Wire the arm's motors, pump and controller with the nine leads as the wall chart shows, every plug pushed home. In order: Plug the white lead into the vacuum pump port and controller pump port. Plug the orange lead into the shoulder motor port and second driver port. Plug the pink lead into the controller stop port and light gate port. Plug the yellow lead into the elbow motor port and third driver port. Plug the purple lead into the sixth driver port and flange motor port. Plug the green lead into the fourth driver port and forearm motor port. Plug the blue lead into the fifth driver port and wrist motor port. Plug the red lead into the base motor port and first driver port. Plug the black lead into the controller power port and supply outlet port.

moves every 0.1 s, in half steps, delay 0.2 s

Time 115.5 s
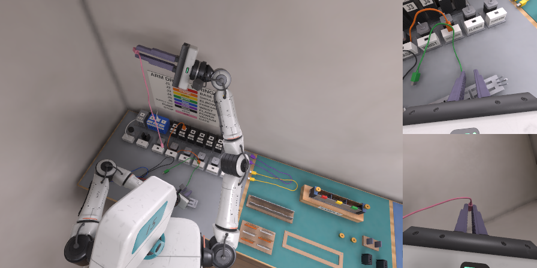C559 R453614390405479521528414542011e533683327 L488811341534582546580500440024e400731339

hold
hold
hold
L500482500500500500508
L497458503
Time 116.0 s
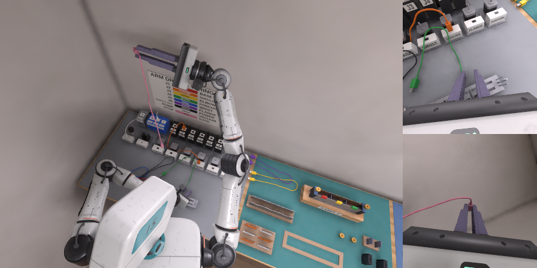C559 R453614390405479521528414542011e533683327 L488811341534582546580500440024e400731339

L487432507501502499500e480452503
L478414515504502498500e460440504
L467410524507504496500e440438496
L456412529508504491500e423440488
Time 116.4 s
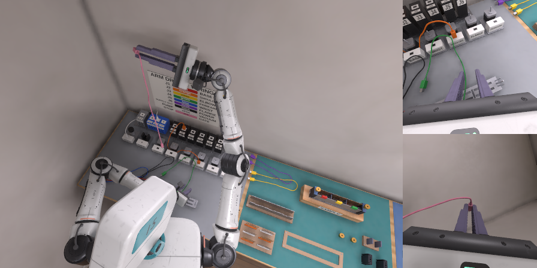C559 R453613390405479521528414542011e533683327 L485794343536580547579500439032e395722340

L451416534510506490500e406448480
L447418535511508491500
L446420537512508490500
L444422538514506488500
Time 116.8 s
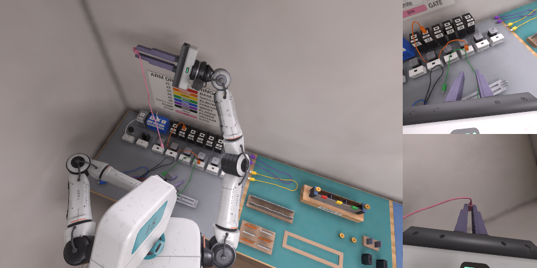C559 R453613390405479521528414542011e534683328 L475778350543575550577499436032e375711336

L444422538514506488500e401472439
L444422538512508490500e406472430
L443420540512506490500e416478426
L443422537511506491500
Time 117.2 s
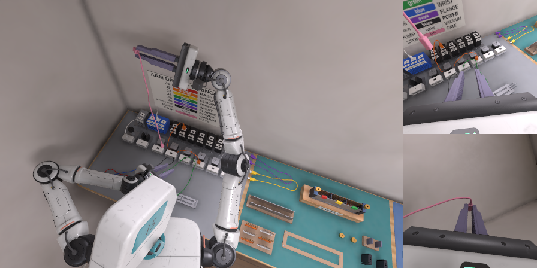C559 R453614390405479521528414542011e533683327 L463761358552565555573499431032e353705322

L446430534510504493500
L453436532508502494500
L467454524
L481474515
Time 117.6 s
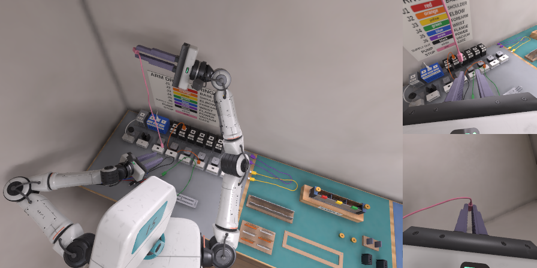C559 R453614390405479521528414542011e533683327 L451745366558558558570500429032e339703308

L492490506
L497496503500500500500
hold
hold
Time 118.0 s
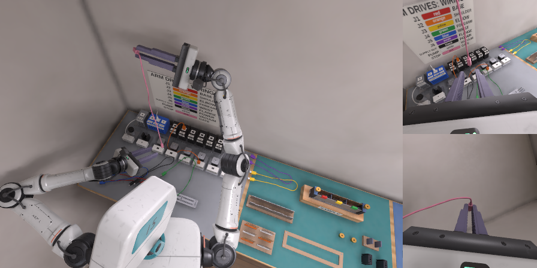C559 R453614390405479521528414542011e533683327 L449741367558557558570500429032e338702305

L507502507500506500500
L516502515500514500500
L517500519500516500500e512492511
L519498521500514500500
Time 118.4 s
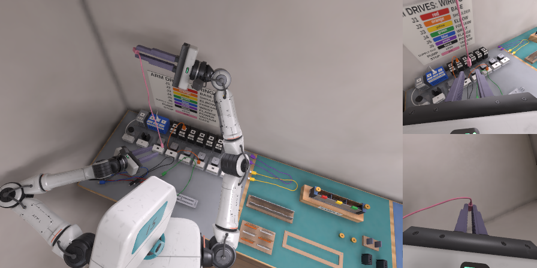C559 R453613390405479521528414542011e533683327 L450741369561557555567500425032e338702306

L525498523
L530500523500502500500
L525500518
L516500512
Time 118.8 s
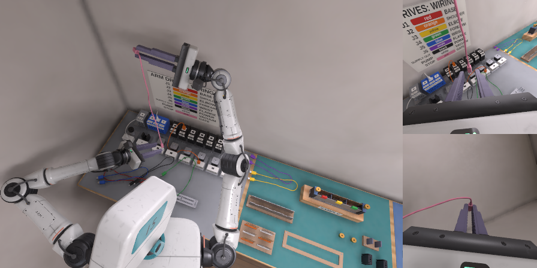C559 R453613390405479521528414542011e533683327 L456741374564557550562500421032e343700311

hold
hold
hold
L500500500500500500468
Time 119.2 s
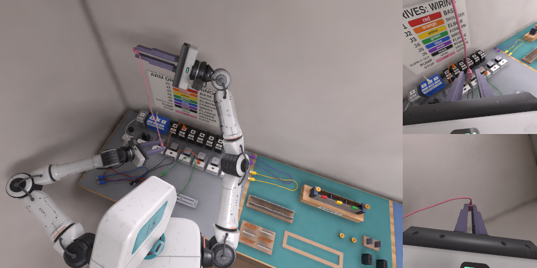C559 R453613390405479521528414542011e533683327 L458741376564557551562500421032e345700313

hold
hold
hold
hold
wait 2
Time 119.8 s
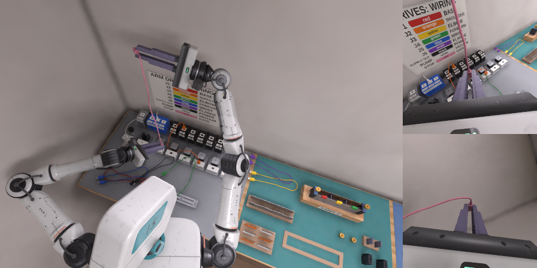C559 R453614390405479521528414542011e533683327 L458741376564557551562500421011e345700313

hold
R505516513493504499500 L496504521500498500500
R509536528486510500500 L494510547500494500500
R518562548475518501500 L491518579499488501500e525500526
R526582560462526502500 L487522604499484501500e536498534
R527580562456530505500 L489522608499482501500
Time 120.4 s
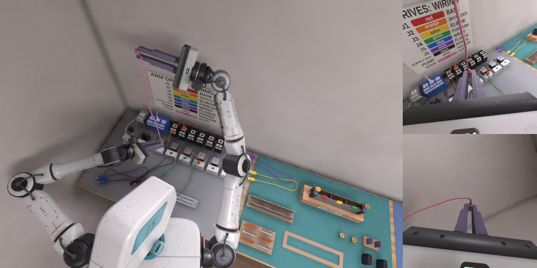C559 R454619394406481528531417547011e540688329 L457743382563558552564500423011e348700316

R527568559456532508500e559496476 L487522604500480500500
R524554553459534508500 L486520594501480501500
R523546549462532511500 L487518584501482501500
R520542543466530512500 L488516577503482500500
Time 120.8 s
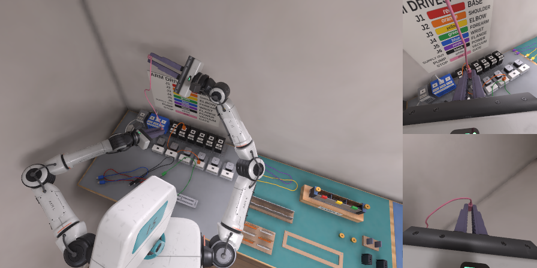C559 R460635408416489554548437561011e552689324 L455748406555559559574499432011e356702324

R519540541469530512500 L489518572501484499500
R521538536472528512500 L490518565500484500500e535510522
R518538533473526513500 L493518560501486501500e537508522
R516542532475526515500 L493522557503486500500e536510520
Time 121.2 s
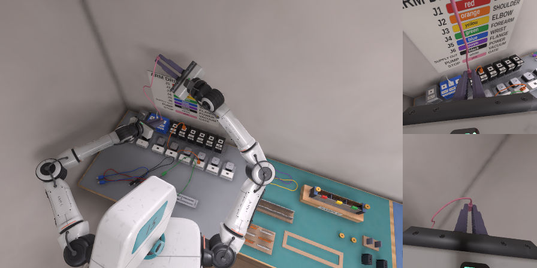C559 R465644417432498573567457561011e555680318 L452752422547559565581499442011e365705330

R516546532478526515500 L492526558501486499500
R518550531479528516500 L492532555501488499500
R518560531479528516500 L493542551503488500500
R519578529479530519500 L493558545503486500500
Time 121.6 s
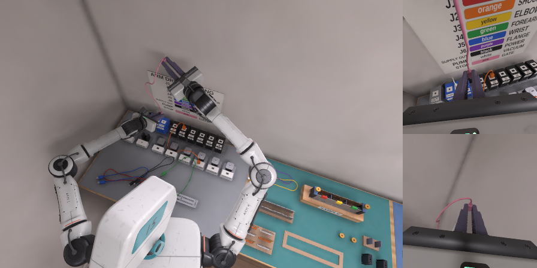C559 R469656425449505586583477550011e552672313 L451758436540558571587500451011e373709334

R519592529479532519500 L492574537501484499500
R516596524483528517500 L495584526501486499500
R512590517488524516500 L496582516503490500500
R507566510493514510500e496524518 L497562506501494501500e518532504
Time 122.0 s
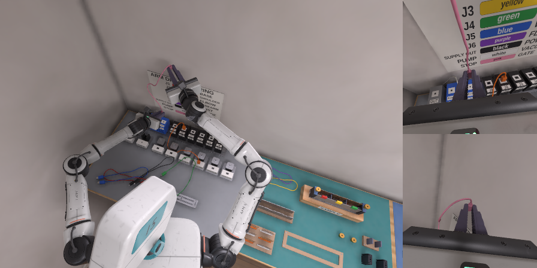C559 R473675431468513594594495533011e550676317 L450773444533557575592500460011e380718337

R502540504e499512507 L499538501
R501518501 L501516499
hold
hold
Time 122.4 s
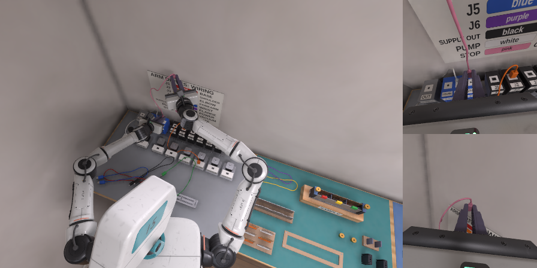C559 R474685432473514595596500527011e549680320 L449783445531557576593500463011e383723338

hold
hold
hold
L496504502499500499500
